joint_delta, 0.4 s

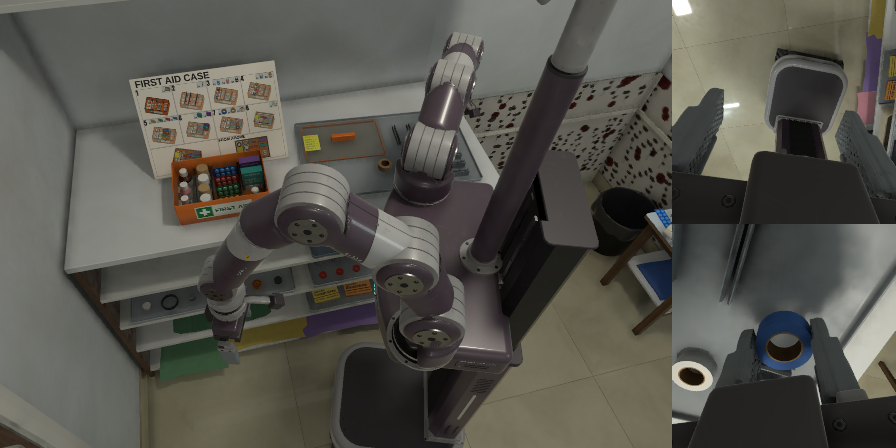R joints 104 64 22 53 0 40 -63, -63 -679 54, 0 1 -100, -66 -75 0, 43. L joints -1 23 20 108 0 29 1, 418 179 212, 0 0 -100, 0 -100 0, 94. Torso joints 816. Base. Camera 195 598 1168, 5 -60 -80, -99 -10 2

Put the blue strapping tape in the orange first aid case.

R486370521591499518494489 L500501500499500501499500 B500500500
